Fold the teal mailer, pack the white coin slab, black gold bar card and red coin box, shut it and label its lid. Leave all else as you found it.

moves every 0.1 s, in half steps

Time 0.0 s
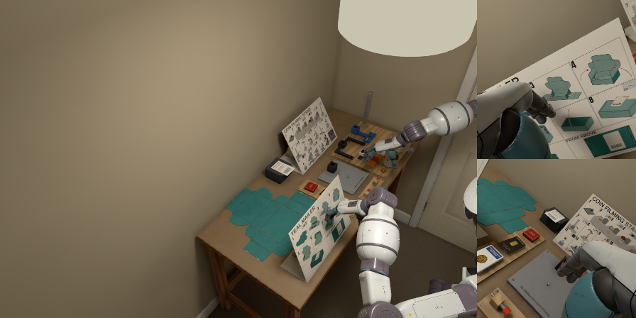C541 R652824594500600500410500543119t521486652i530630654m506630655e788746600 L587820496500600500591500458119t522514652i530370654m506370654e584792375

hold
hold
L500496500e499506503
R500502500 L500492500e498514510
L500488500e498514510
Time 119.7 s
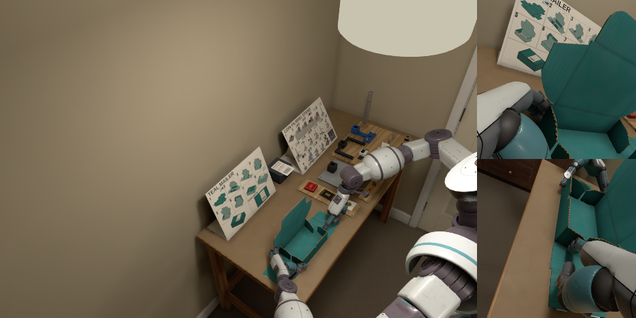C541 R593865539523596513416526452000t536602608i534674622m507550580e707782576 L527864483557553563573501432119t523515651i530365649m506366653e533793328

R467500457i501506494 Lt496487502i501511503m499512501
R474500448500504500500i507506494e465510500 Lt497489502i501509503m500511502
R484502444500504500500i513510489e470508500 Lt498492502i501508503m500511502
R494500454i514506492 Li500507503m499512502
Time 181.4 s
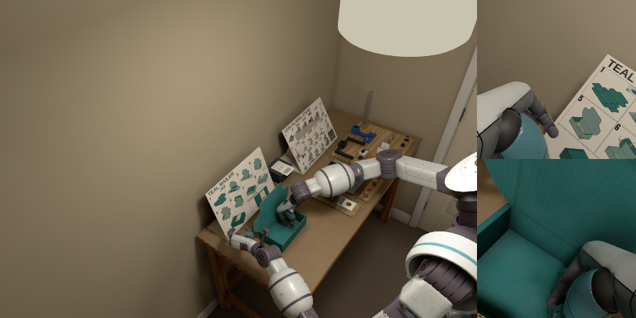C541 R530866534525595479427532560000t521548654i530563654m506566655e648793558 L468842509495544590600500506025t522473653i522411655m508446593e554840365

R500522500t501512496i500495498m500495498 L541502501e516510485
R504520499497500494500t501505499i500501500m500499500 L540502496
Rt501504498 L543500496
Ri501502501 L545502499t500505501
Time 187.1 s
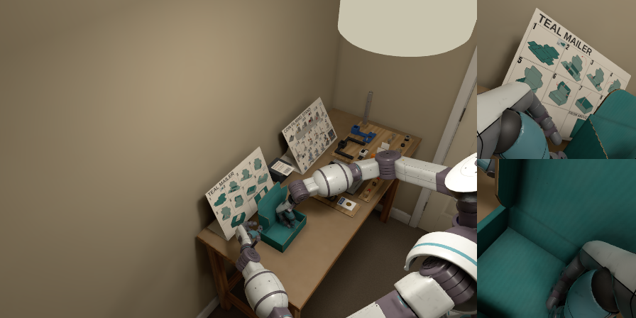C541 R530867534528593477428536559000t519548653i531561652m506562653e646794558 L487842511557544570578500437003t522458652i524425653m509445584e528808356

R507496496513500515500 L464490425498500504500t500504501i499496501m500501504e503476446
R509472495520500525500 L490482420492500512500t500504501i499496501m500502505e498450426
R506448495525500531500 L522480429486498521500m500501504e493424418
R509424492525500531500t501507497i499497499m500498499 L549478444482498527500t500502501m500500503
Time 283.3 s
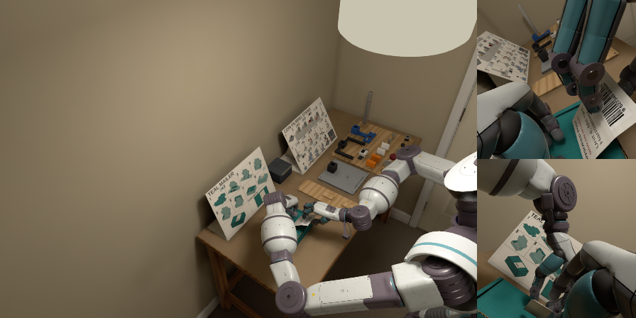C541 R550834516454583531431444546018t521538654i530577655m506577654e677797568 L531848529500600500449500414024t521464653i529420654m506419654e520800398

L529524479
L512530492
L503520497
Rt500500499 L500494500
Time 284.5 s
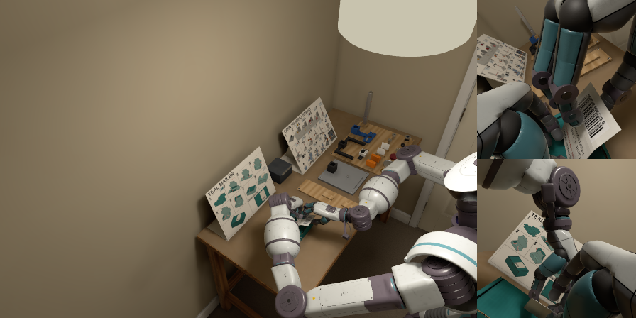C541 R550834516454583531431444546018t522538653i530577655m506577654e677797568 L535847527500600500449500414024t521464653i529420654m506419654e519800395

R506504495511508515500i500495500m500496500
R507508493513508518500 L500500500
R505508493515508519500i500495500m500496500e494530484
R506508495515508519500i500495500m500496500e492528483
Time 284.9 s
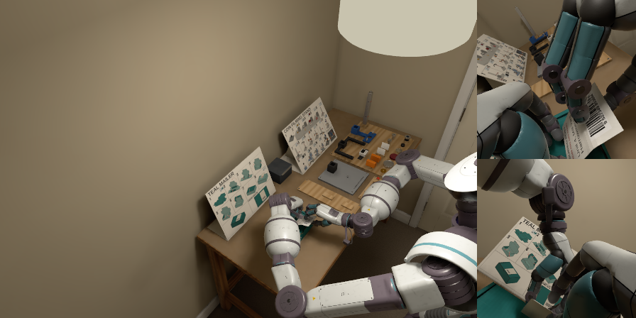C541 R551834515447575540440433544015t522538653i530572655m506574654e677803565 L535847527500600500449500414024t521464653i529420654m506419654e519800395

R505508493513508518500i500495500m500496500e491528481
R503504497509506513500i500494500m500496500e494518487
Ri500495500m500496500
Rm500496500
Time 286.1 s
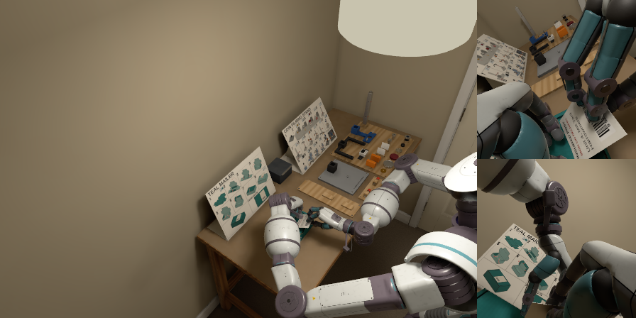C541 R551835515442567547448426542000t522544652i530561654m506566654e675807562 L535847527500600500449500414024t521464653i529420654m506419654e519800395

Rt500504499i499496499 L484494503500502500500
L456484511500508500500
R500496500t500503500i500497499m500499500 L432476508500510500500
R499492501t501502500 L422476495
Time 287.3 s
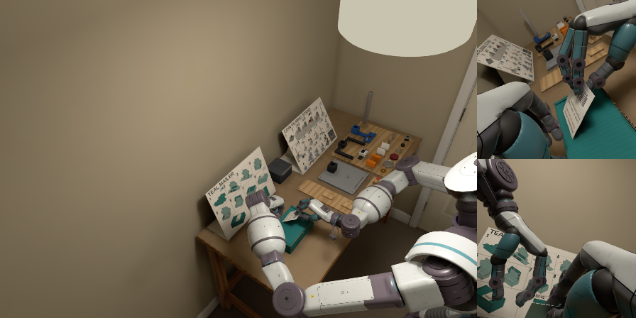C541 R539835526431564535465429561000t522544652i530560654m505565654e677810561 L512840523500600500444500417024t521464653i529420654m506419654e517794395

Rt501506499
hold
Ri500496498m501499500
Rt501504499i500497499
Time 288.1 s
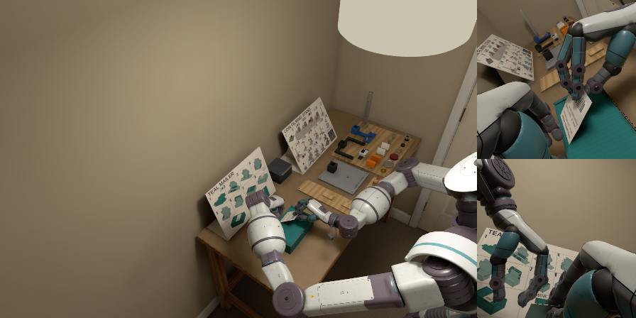C541 R537837526430563534466429562000t522544653i530560654m506565654e676811560 L512840523500600500444500417024t521464653i529420654m506419654e517794395

R511528485
R515530487e506512495
R516528488
R513528491
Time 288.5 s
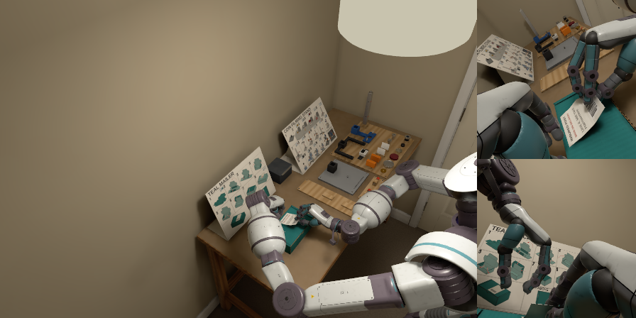C541 R540842523430563534466429562000t522544653i530560654m505565654e677814558 L512840523500600500444500417024t521464653i529420654m506419654e517794395

R509526492
R506522495
R504516496
R503514497
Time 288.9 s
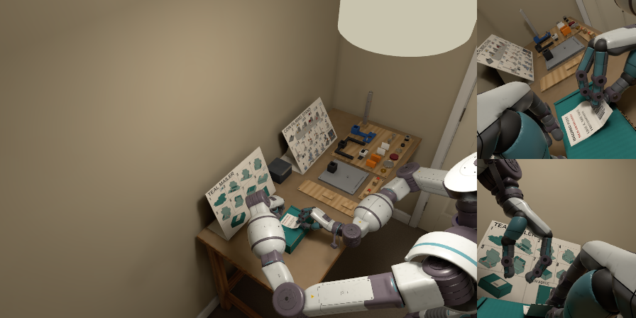C541 R541847522430563534466429562000t522544653i530560654m505565654e678816557 L512840523500600500444500417024t521464653i529420654m506419654e517794395

hold
hold
hold
R499500501500502500500 L528510516e501502510
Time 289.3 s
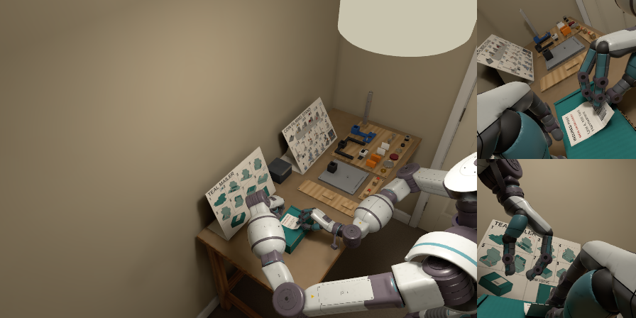C541 R541848522430563534466429562000t522544653i530560654m505565654e679817557 L512840523500600500444500417024t521464653i529420654m506419654e517794395

R498500504500504500500 L557520530500502500500e507510520
R498502504500504500500 L574530543e513518532
R498500504500504500500 L567532544e514522533
L548536535e513522526
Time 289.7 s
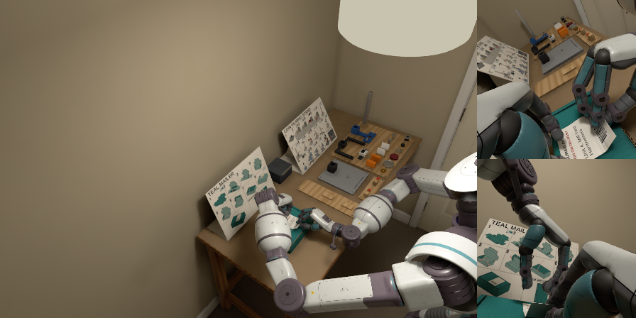C541 R541848523431563535468429563000t522544653i530560654m505565654e678817556 L522844529500600500444500417024t521464653i529420654m506419654e519797401

L529536520e511518515
L510528508
R500502500 L503524503
L499520499
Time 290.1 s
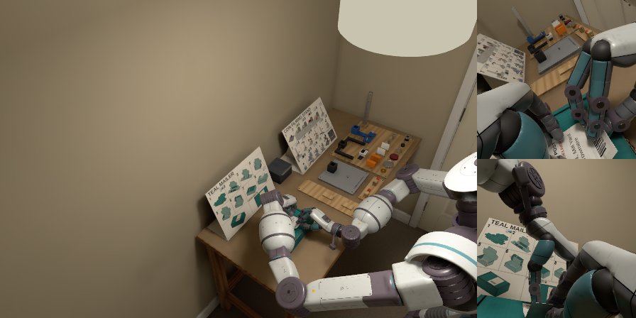C541 R541848523431563536468429563000t522544653i530560654m505565654e678817556 L527851533500600500444500417024t521464653i529420654m506419654e521800403

L500514500
L500514500
hold
R499500501
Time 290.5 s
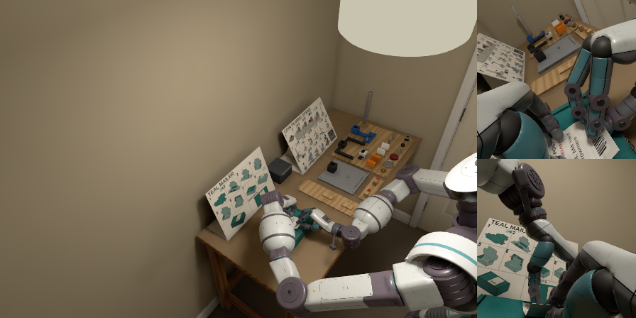C541 R541848522431563536468429563000t522544653i530560654m505565654e678817556 L528852533500600500444500417024t521464653i529420654m506420654e521800403

hold
Li501499500m500500501
hold
hold
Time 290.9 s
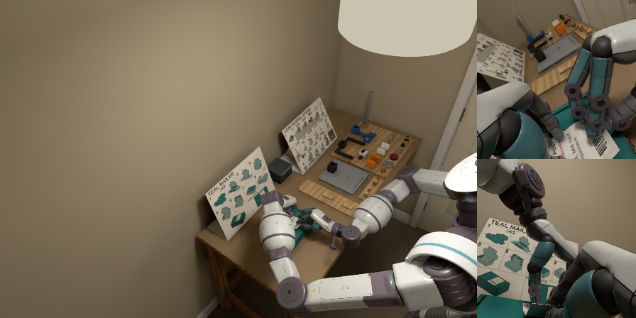C541 R541848522431563536468429563000t522544653i530560654m505565654e678817556 L528852533500600500444500417025t521465653i530420654m506420654e521800403

R497500503
hold
Li499500500
hold
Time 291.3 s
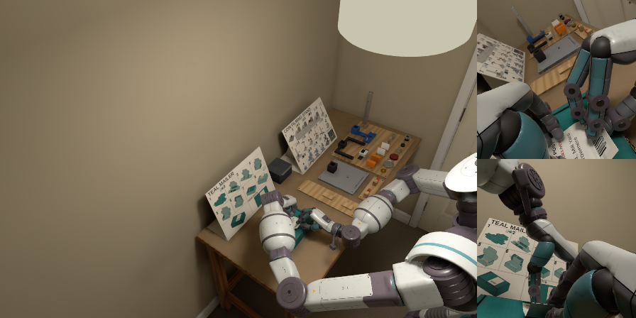C541 R541848523431563536468429563000t522544653i530560654m505565654e678817556 L528852533500600500444500417025t521465653i530419654m506420654e521800403

hold
Rt500502499i500498499
Rt499500500i500501500m500499500 Lt500499500
Rt500499500m500501500 Lm500499501
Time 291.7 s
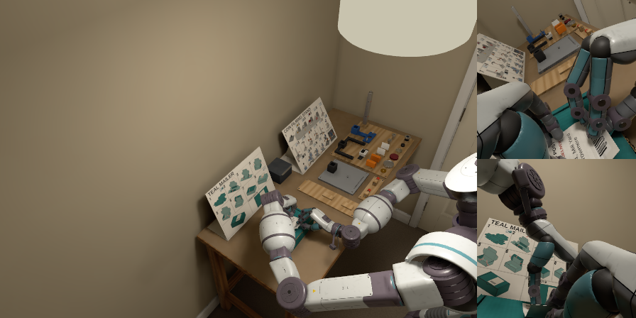C541 R541848523431563536468429563000t521543653i530558653m505564654e678817556 L528852533500600500444500417025t521465653i529419654m506420654e521800403

Rm500502500
Rt501500500i500504501
Rt501500500m500502500 Lt500498500m500498501
Rt501496499i501511502m500505500
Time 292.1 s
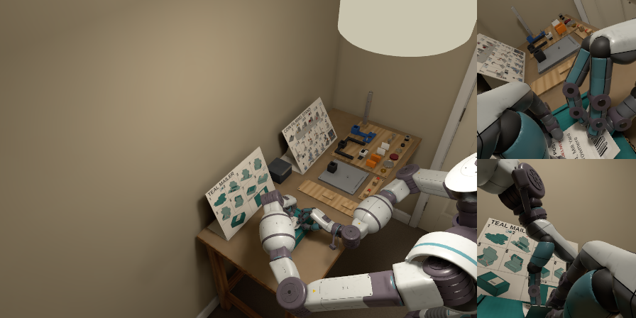C541 R541848523431563536468429563000t521542653i530558653m505567654e678817556 L528852533500600500444500417025t521465653i529419654m506420654e521800403

Rt501491500i500520500m500511500
Rt500490500i500523500
Rt501491500i500510498
Rt501493500i500505500
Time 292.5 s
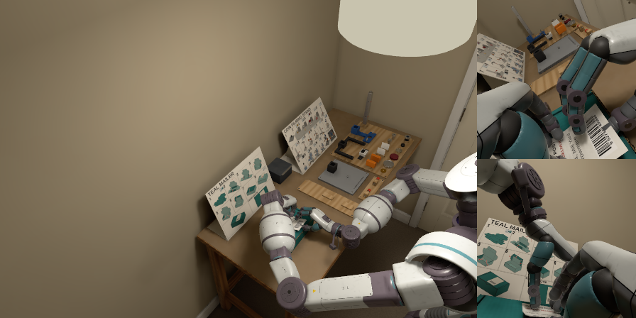C541 R541848523431563536468429563024t520532652i530577654m505577654e678817556 L528852533500600500444500417025t521465653i529419654m506420655e521800403

Rt502496500
Rt502497501
Lt500498499
Rt503499501 Lm500498500
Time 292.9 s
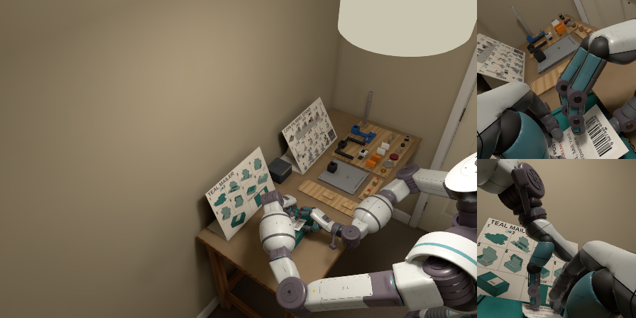C541 R541848523431563536468429563026t520531653i530577654m505577654e678817556 L528852533500600500444500417025t521465653i529419654m506420654e521800403

Rt503500501
hold
Rt503501501 L499512499
Lt501496499i500502499m500501500
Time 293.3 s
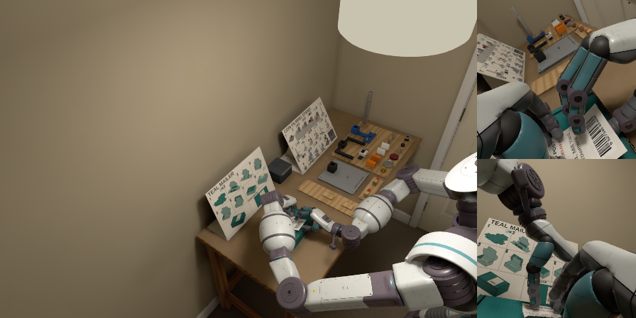C541 R541848523431563536468429563025t521532653i530577654m505577654e678817556 L528852533500600500444500417025t521465653i529419654m506419654e521800403

Rt502501500 Lt501492499i500505499m500502500
Lt501490498i500507498m500503499
Lt501490498m500503499
Lt500494499
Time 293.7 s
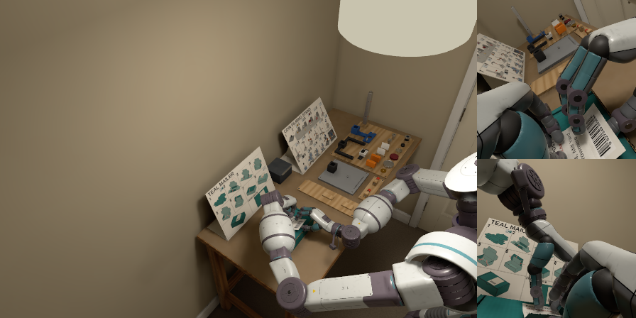C541 R541848523431563536468429563024t522533653i530577654m505577654e678817556 L528852533500600500444500417013t522457651i529426653m506422653e521801403

Rt501500500 Lt500499500i500499501
Lt500502501i500498501m500500501
Rt499501500 Lt499504501i500497501m500499501
Rt499502500 Lt499505501
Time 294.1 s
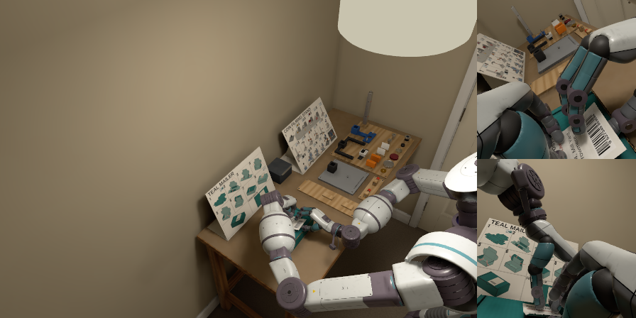C541 R541848523431563536468429563023t522533653i530577654m505577654e677817556 L528852533500600500444500417013t522457652i529425653m506423653e521801403

Rt499503500 Lt499505501i500497501m500498501
Rt499503500 Lt499505501i500497501
Rt499503500 Lt499505501
Rt500503500 Lt499505501i500497501m500497501
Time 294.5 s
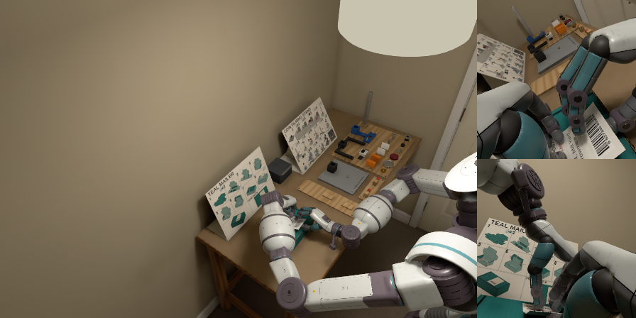C541 R541848523431563536468429563020t521537653i530577654m505577654e678817556 L528852533500600500444500417015t522458652i529424654m506423653e521801403

Rt500502500
Lt500505501
R499500501 Li500497501
R499498501
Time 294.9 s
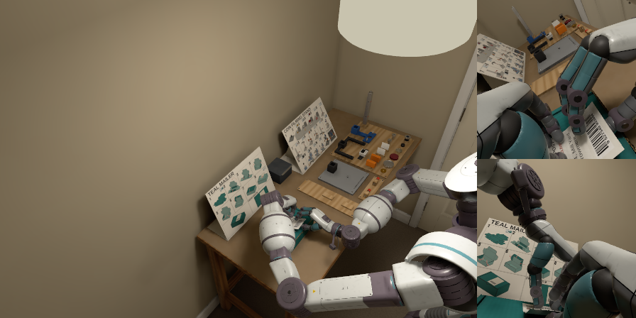C541 R541848523431563536468429563018t522538653i530577654m505577654e678817556 L528852533500600500444500417016t522459652i529424654m506422653e521801403

Re496494504
R500498500
hold
hold
R500500500
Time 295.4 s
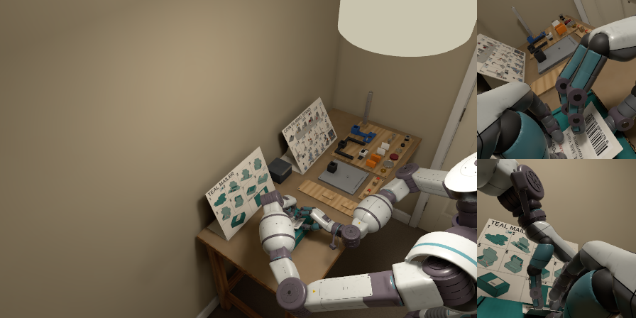C541 R541847523431563536468429563018t522538653i530577654m505577654e677817556 L528852533500600501444501417016t522459652i529424654m506422653e521801403

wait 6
R499502501
hold
hold
R500502500
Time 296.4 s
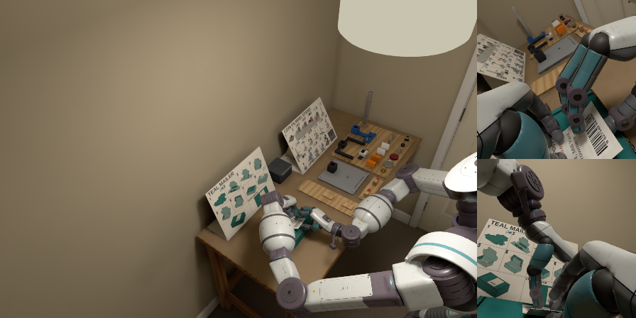C541 R541847523431563536468429563018t522538653i530577654m505577654e677817556 L528852533500600501444501417016t522459652i529424654m506422653e521801403

hold
hold
R501500499
R506502495
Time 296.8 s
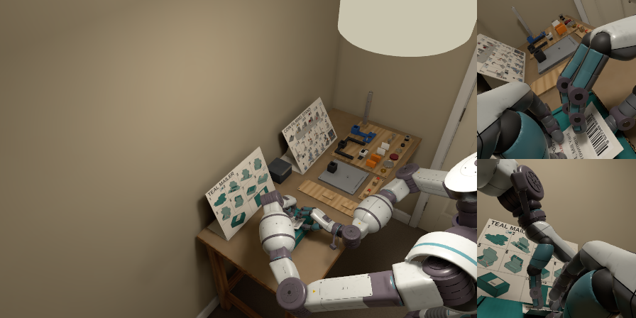C541 R541847522431563536468429563018t522538653i530577654m505577654e677817556 L528852533500600501444501417016t522459652i529424654m506422653e521801403

R509502492
R512502489
R515500487
R516500485
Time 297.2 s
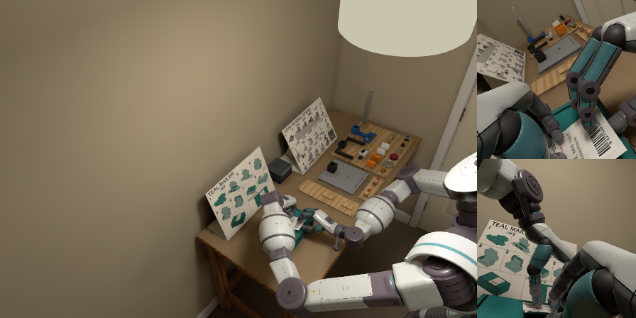C541 R544847520431563536468429563018t522538653i530577654m505577654e679818556 L528852533500600501444501417016t522459652i529424654m506422653e521801403

R516502488e503500500
R510502493
R504500496
hold
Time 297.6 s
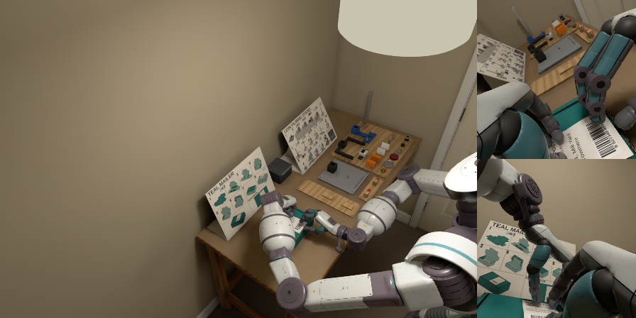C541 R546847518431563536468429563018t522538653i530577654m505577654e679818556 L528852533500600501444501417016t522459652i529424654m506422653e521801403

hold
R499502501
R503502497 L499508499
R524506476503498494500 L500496494
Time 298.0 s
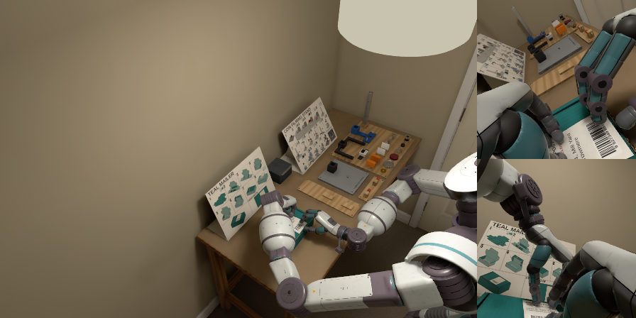C541 R547847517431563536468429563018t522539653i530577654m505577654e679818556 L528852533500600500444500417017t522460652i529423654m506421654e521801403

R543508453506496489500e509510495 L505482487
R537514448509494481500e496502498 L521478476
R515516460513492472500e479492500 L537486466t500502500i500499500
R499522469514492468500e467486500 L535514471
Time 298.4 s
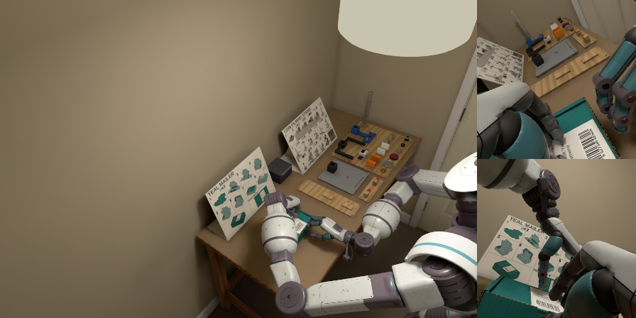C541 R553850509439570538455430556018t522539653i530577654m505578654e679819555 L533849528500600500444500417023t522463653i529421655m506420654e520800398

R493530474513492467500 L521532481
R488552484510492472500 L509526495
R486570494508494479500e481508491 L504510499t500500501
R492554500503496489500 L506492497
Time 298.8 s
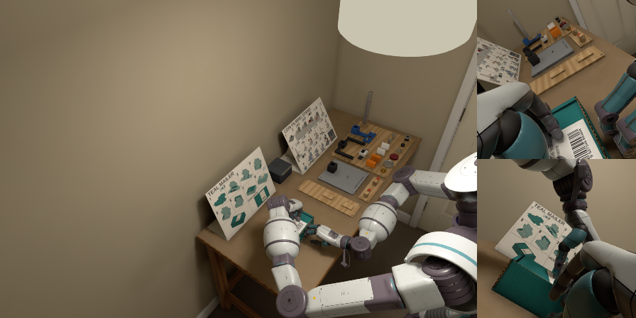C541 R551861506450576541441435548018t522539653i530577654m505578654e673818554 L534852527500600500444500417024t521465653i529420654m506420654e520802396

L509480492
L524478479
L540490467
L538516468
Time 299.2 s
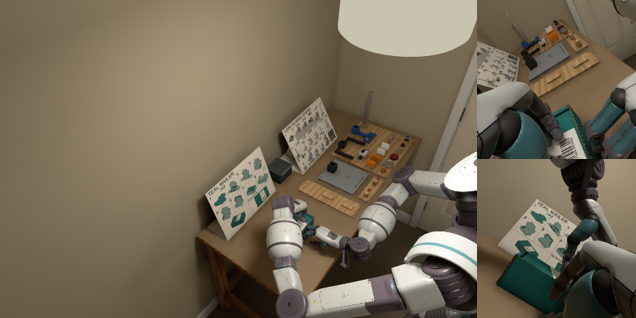C541 R551862506450577540440436548018t522539653i530577654m505578654e673819554 L540849522500600500444500417024t521464654i529420654m506420654e520801392

L522528483
L507526493
L501510499
L500488500
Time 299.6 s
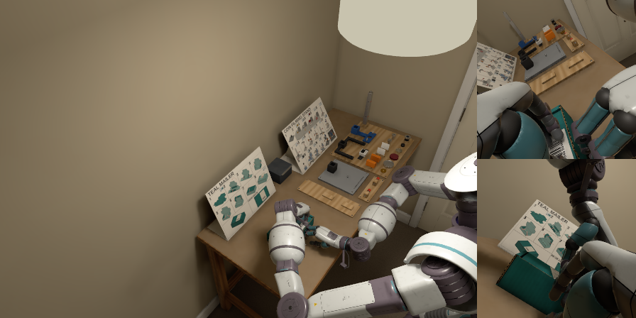C541 R551862506450577540440436549018t522539653i530577654m505578654e673819554 L542852520500600500444500417024t521464653i529420654m506420654e521803390

R500502500 L494470500e490482501
L475452496
L455450489
L443450487
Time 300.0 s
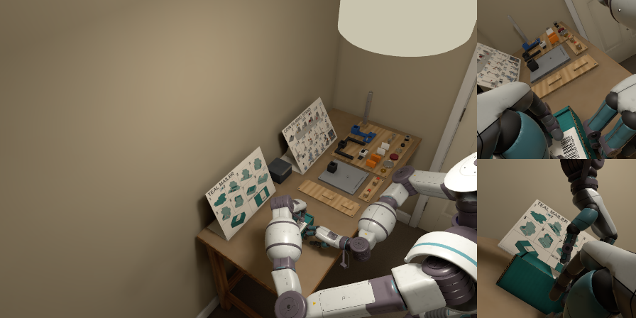C541 R551862506450577540441436549018t522539653i530577654m505578654e673819554 L536843519500600500444500417024t521464654i529420654m506420654e518799389

L444454489
L464470493
L486488496
hold
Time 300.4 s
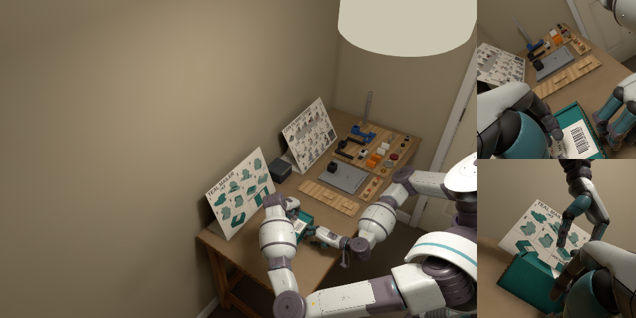C541 R551862506450577540440436549018t522539653i530577654m505578654e673819554 L530838518500600500444500417024t521464654i529420654m506420654e517795388

hold
hold
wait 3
R501500499
hold
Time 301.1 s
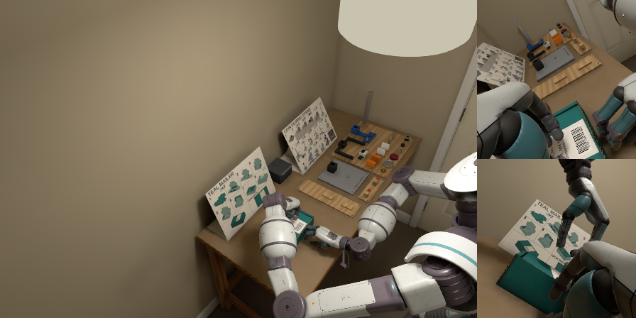C541 R551862506450577540440436549018t522539653i530577654m505578654e673819554 L530838518500600500444500417024t521464654i529420654m506420654e517795388

hold
hold
R492500510
R486500521500498500500
R483500520
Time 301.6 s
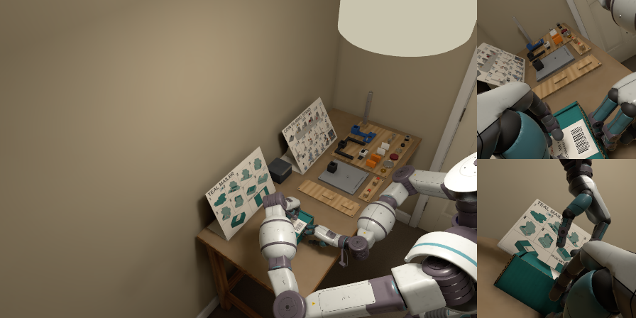C541 R549862508450577540440436548018t522539653i530577654m505577654e673818554 L530838518500600500444500417024t521464654i529420654m506420654e517795388

R487500515
R482500513e490490504
R479498516e488488505 L500500500
R476498519e487490504
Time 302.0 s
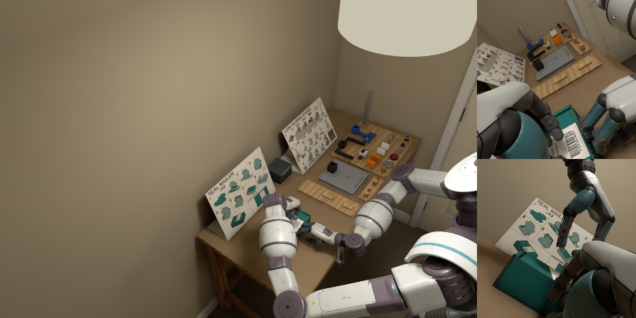C541 R546862511450577540440436548018t522539653i530577654m505577654e672816555 L530838518500600500444500417024t521464654i529420654m506420654e517795388

R476502519e490494501
R476502519
R482500516m501500501
R491500508
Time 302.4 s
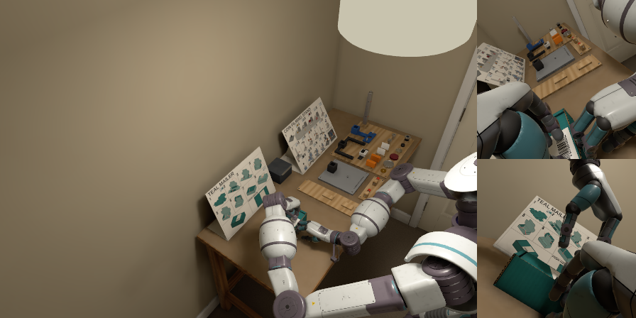C541 R542862514450577540440436548018t522538653i530577654m506577655e670815555 L530838518500600500444500417024t521464654i529420654m506420654e517795388

hold
R499500501
Rm500501500
hold
R500500500
R519490488t500497500i500503501m499505500 L493482507500490500500t500502500i500497500m500498500
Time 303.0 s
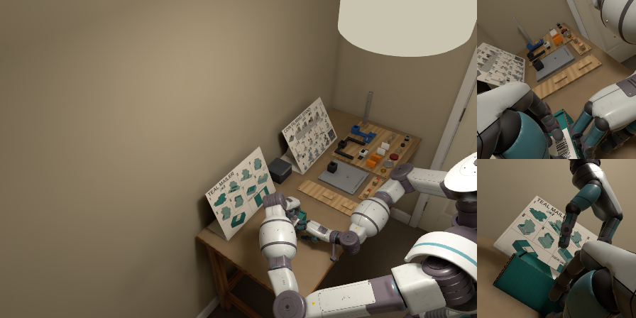C541 R542862514450577540440436548018t522538653i530577654m506577655e670815555 L530838518500600500444500417024t521464654i529420654m506420654e517795388

R554474467t500493500i500507500m499509499e522500507 L481450517499476499500
R582458466499498499500t500490500i500510500m499511499e543488521 L470422524497464500500
R594446493497496497500t500489500i500511500m500510500e565470536 L469412528497460500500
R594440526497496494500t500489500i500511500m500510500e585452550 L469414528499458501500
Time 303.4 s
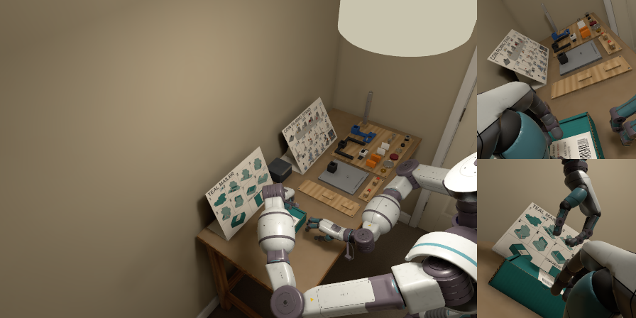C541 R557853511450578538439437548041t521528653i530589655m505590654e678813559 L524823523501600499466499406028t521466654i529417654m506418654e515790390

R591440544496494493500t500489500i500511500m500510500e596440553 L467414530500458500500
R588440550495494491500e604432552 L463416531499460501500
R591442553495494491500t500495500e612426547 L459422532497460500500
R586444560493492493500e621418541 L454426539497460500500
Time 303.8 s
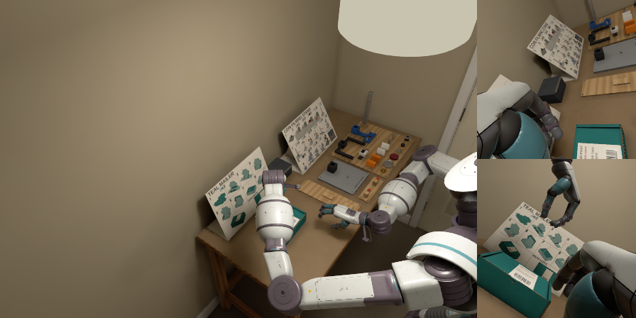C541 R573843519452581535434441547058t521519653i530598655m505598654e698800569 L517809528501600498490498401028t521466654i529417654m506418654e512782395

R586456571493492493500e633412533 L447434543497460500500
R581466580496492493500e639408522 L442444550499460501500
R579470585496492493500e644404510 L437446552499458501500
R578472586496490493500e646404495 L437446552499458501500
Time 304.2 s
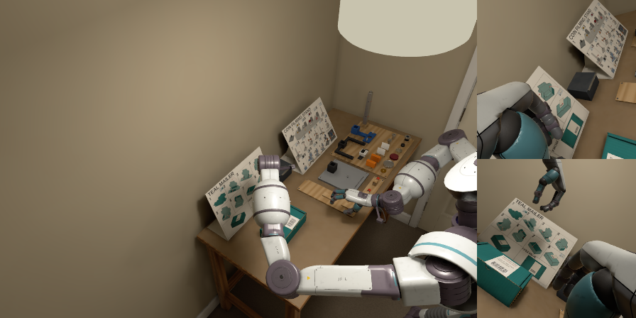C541 R592835536455584529428446544060t521518653i530598655m505598654e725782574 L504795539504600496522496403028t521466654i529417654m506418654e512775406

R578474586495490491500e645408482 L437448552499458501500
R578474589495490491500e640412470 L437448552497460503500
R579474587493490493500e632418458 L437448552497460503500
R579474587495490494500e621426449 L434458555497460503500
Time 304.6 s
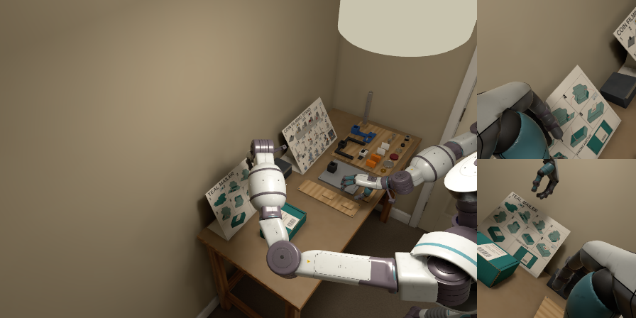C541 R607830553458588523422452541060t521518653i530598655m505598654e753765568 L492785549505600495548494413028t521466654i529417654m506418654e513766419

R576472587495492494500 L429468559500460503500
R576474587496492493500 L423490564500460503500
R576476587495490491500 L416516568497462503500
R562480571 L414530572497464503500
